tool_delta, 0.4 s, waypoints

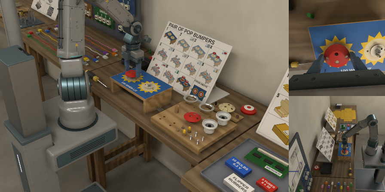R -47 738 1396, 0 100 -1, 65 0 -76, 71. Base. Camera 821, 1 53 85, 100 -1 0

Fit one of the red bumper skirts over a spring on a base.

R501500510500500500496 B500500500
